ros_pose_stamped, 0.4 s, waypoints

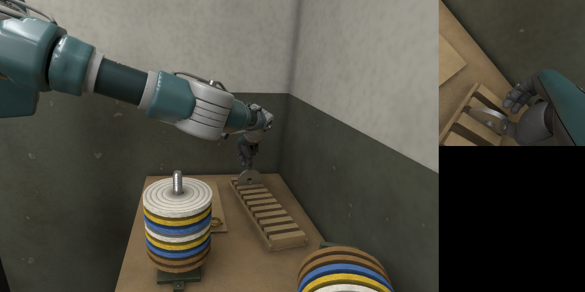R 683 1 119, 19 -4 -98, 25 97 0, 15, tips 15 32 124, 24 62 125, 6 62 126, -10 40 66, -22 39 60. Base. Camera 135 -718 527, 48 80 -36, 86 -50 4
pose: {position: {x: 0.6829, y: 0.0009, z: 0.1185}, orientation: {x: 0.125, y: 0.987, z: -0.010, w: 0.099}}
gripper: {position: 0.0152}
thumb: {thumb_x: 0.0148, thumb_y: 0.0319, thumb_z: 0.1244}
index: {index_x: 0.0239, index_y: 0.0620, index_z: 0.1254}
middle: {middle_x: 0.0060, middle_y: 0.0621, middle_z: 0.1257}
ring: {ring_x: -0.0098, ring_y: 0.0400, ring_z: 0.0658}
little: {little_x: -0.0217, little_y: 0.0389, little_z: 0.0595}
base: {forward: 0.0000, left: 0.0000, turn_left: 0.000}

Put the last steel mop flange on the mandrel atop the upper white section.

pose: {position: {x: 0.6886, y: -0.0011, z: 0.0891}, orientation: {x: 0.125, y: 0.987, z: -0.010, w: 0.099}}
gripper: {position: 0.0156}
thumb: {thumb_x: 0.0149, thumb_y: 0.0315, thumb_z: 0.1245}
index: {index_x: 0.0239, index_y: 0.0621, index_z: 0.1254}
middle: {middle_x: 0.0060, middle_y: 0.0623, middle_z: 0.1258}
ring: {ring_x: -0.0099, ring_y: 0.0401, ring_z: 0.0652}
little: {little_x: -0.0215, little_y: 0.0390, little_z: 0.0591}
